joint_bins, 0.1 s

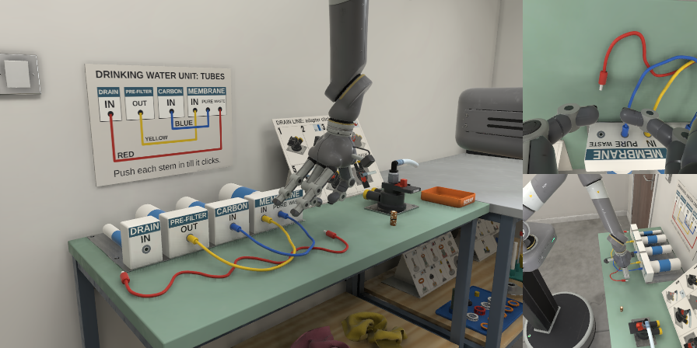R joints -45 51 -36 118 -91 -34 28, 549 135 86, 16 10 -98, -30 95 5, 27, tips 0 -27 157, 30 125 157, 0 24 160, -30 125 157. Torso joints 876. Camera -271 606 356, 92 -34 -21, -35 -94 -1

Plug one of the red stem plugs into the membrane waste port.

128 130 127 127 123 124 133 45 128 128 128 128 128 128 128 128 128 128 128 128 128
